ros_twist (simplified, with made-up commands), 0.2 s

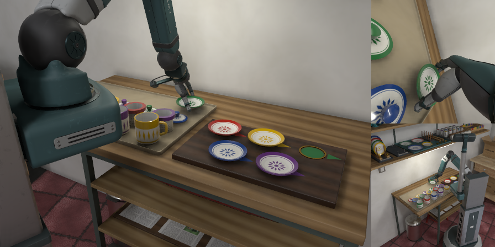R 575 251 42, 31 -20 -93, 62 78 4, 96, tips 17 -13 123, 22 106 123, 4 106 123. Base. Camera -105 -607 484, 55 71 -44, 79 -61 0

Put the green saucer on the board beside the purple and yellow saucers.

twist: {linear: {x: 0.010, y: -0.073, z: 0.034}, angular: {x: -0.01, y: -0.04, z: -0.12}}
gripper: {position: 0.089}
thumb: {thumb_x: 0.000, thumb_y: 0.000, thumb_z: 0.000}
index: {index_x: 0.000, index_y: 0.000, index_z: 0.000}
middle: {middle_x: 0.000, middle_y: 0.000, middle_z: 0.000}
cmd_vel: {linear: {x: 0.000, y: 0.000}, angular: {z: 0.00}}
